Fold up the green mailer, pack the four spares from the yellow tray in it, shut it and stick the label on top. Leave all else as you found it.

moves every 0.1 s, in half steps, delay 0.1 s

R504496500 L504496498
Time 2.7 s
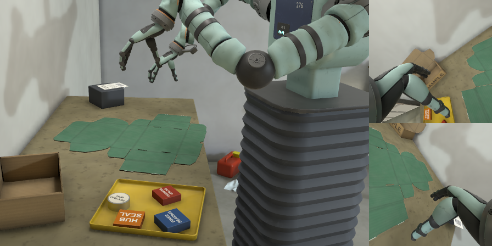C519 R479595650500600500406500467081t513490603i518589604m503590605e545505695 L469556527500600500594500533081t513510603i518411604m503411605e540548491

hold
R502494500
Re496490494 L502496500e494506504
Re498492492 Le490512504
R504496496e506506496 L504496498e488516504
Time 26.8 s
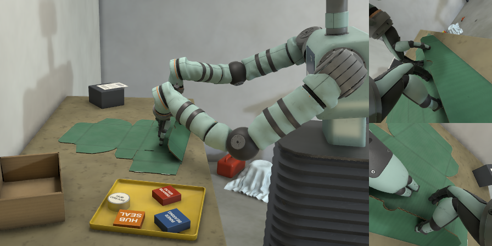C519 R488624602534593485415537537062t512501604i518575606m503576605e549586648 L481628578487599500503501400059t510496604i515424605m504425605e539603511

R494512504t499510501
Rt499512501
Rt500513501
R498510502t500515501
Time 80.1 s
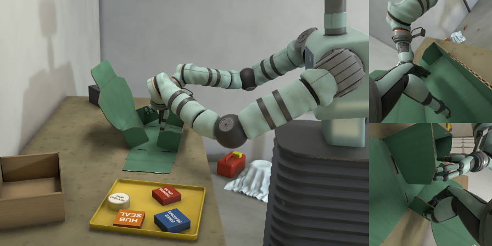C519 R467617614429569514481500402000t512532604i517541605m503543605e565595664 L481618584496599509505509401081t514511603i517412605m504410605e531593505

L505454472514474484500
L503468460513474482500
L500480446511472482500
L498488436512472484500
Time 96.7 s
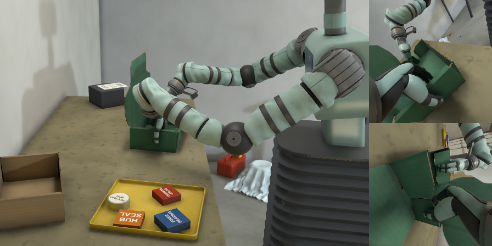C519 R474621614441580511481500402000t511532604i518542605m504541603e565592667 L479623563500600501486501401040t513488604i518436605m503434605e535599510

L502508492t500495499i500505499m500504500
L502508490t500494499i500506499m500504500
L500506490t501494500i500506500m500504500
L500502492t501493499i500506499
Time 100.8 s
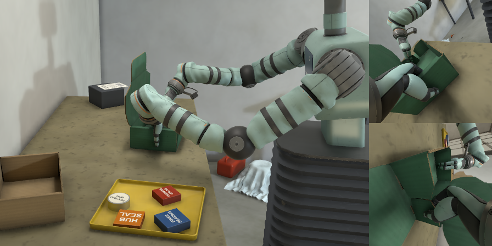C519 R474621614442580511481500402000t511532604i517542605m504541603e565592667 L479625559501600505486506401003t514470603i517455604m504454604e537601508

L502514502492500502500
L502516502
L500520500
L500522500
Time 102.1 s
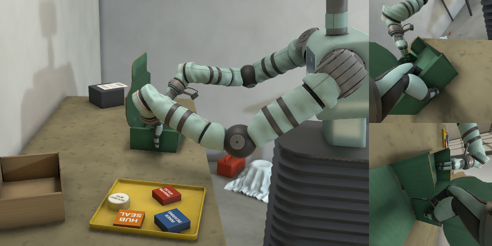C519 R474621614441580511482500402000t511532604i517541605m504541603e565593667 L479626559499600501486500401003t514471603i517456603m504456602e536601509

L502512500t502475489i499514493m500505498
L504498500500500500500t501491497i500505498m500502499
L504496500t500501500i499500500m500499500
L504494500i500499500
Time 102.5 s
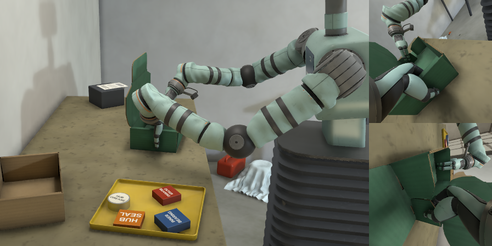C519 R474621614442580511482500402000t511532604i517541605m504541603e565593667 L479626560499600500486500401005t514473604i518456603m504455602e536601508

L504488500t500501500i500498500m500498500
L502482500t500501499i500497500m500497500
L500474498t500502499i499496500m500497500
L498464498i500497500
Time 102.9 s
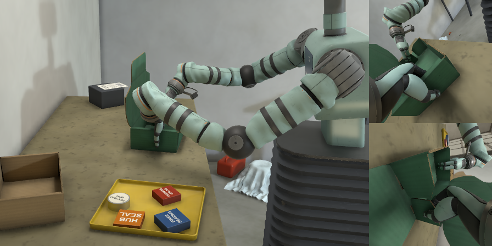C519 R474621614442580511482500402000t511532604i517541605m504541603e565592667 L479623560499600500486500401011t513476604i517453604m504453602e536600507

L494444498i500498500
L492432496498500500500t500500501i500497501m500497502e474464503
L494442490490500500500i500496501m499495502
L494460486482500501500t499499501i500496501m499495502
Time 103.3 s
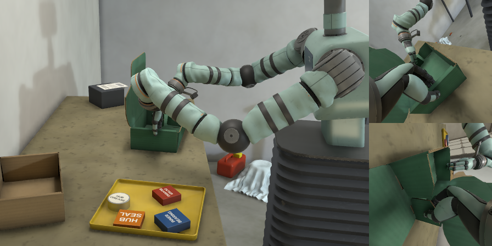C519 R474621614442580511482500402000t511532604i517541605m504541603e565592667 L477613559499600500486500401014t513477603i517450604m504451603e532595507

L496478486482500501500i500497501
L498490488486500500500m500498501
L500504492i500499500
L502512496498500500500
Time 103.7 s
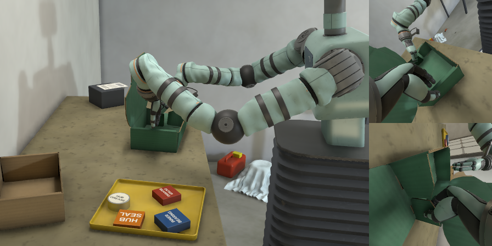C519 R474621614442580511482500402000t511532604i517541605m504541603e565592667 L476608556499599487486487402018t513476604i517446605m504446605e528589506

L504514500i500499500
L502514500
L502512498
L502516496
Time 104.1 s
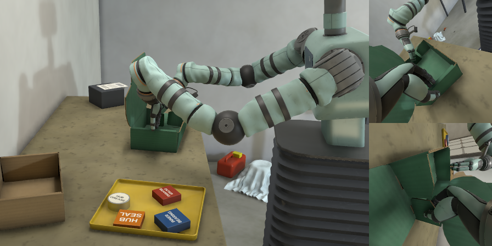C519 R474621614441580511482500402000t511532604i517541605m504541603e565592667 L476610556498599487486487402017t513476604i517447604m504446605e529590506

L500518496i501497501m500498501
L500520494i501495502
Li501494503m499496502
Li501493503m499495502
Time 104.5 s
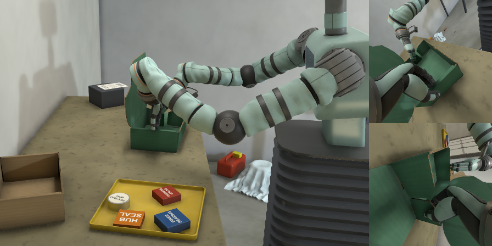C519 R474621614441580511482500402000t510532604i517541605m504541603e565592667 L476611557499599488486488402015t513476604i517449603m504448604e529591507

Li501492503m499494502
Li501490503m499494502
Li501490503m500493502
Li501489503
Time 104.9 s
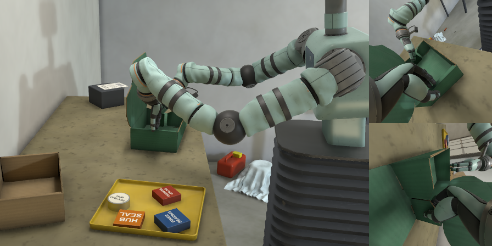C519 R474621614441580511482500402000t510532604i517541605m504541603e565593667 L476611557499599488486488402016t513476604i518449604m503447604e529591507

Rt501525488i498481490m501492495 L502516494t500503500i501486503m500495501
R504502498500500500500t500509497i499493497m500497498 L502506496498500500500t500508500i501478502m500494500
R506502502t500499500i500501500m500501500 L502498500500500500500t500510500i501473501m500494499
R504502502500500500500 L504494502i501472500
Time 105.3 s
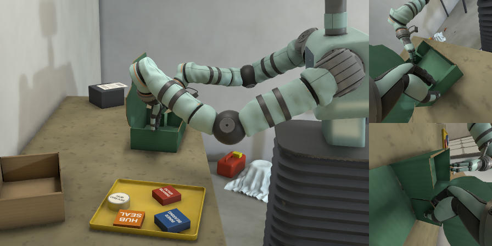C519 R474621614441580511482499402000t510531604i517541605m502541603e565593667 L476610557499599488486487402024t512479604i518447605m503439606e529590507

Rt501499500i500502500m501502500 L504488502i500499499
Rt501499500i500502500m501502500 L504484500i499509500
R504496498t501495500i500508500m500506501 L504482500i499511500
R504490494t502490500i500514500m500512501 L504490504500498500500
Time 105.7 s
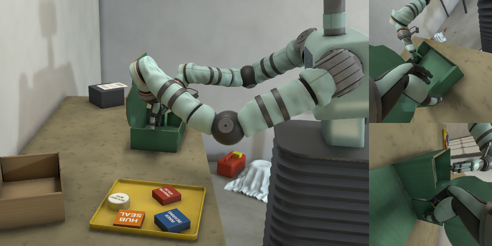C519 R475622614441580511482499402002t510529604i517544605m503544604e566593668 L476609557499599488486488402042t512486604i518429606m503435605e529590506

R506480494t502486500i500518500m500515501 L508496510502494500500
R516468496500500498500t501484500i500519500m500516501 L512498514502486502500e510516510
R524458499498502498500t501483500i500518500m500518501 L514498516502480502500
R528456503494504498500t501485500i500515500m500518500 L518494515504474502500
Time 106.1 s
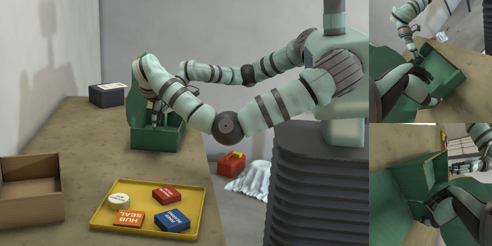C519 R477617614442581511481499402038t512513604i517565605m503562605e566590670 L478608560499599488494488401040t512487604i518434605m503435605e530592507

R530460509492508494500m500513500 L520494513504468504500
R526470515486512490500 L520494513504466504500
R523480521482516487500 L520494511504466502500
R521488525480520485500 L520494511504466502500
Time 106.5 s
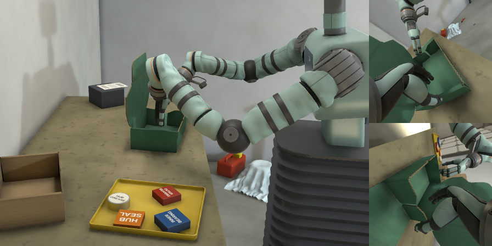C519 R482610616446584508475494403063t513501604i517577606m503577605e569588674 L481607563499600491515491402040t512487604i518434605m503435605e533597506

R519490523480520485500 L520494511504466502500e520524505
R521490525478520485500 L520494511504466502500
R521488525478520485500 L520494511504466504500
R521490525478520485500 L520494511504466504500
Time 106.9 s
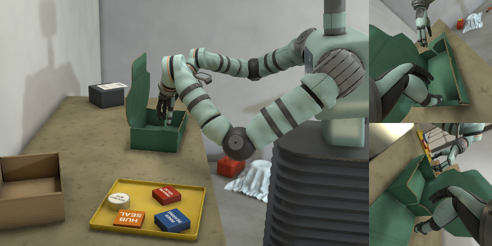C519 R487608621457590502460482410064t513501604i517577605m503577605e574587679 L485607566500600493540494409040t512487604i518434605m503435605e537602506

R519490525480520485500 L520494511504466502500
R519494525480522485500 L520494511504466502500
R519494525478522485500 L520494511504466504500
R521496525478520485500 L520496511504468504500
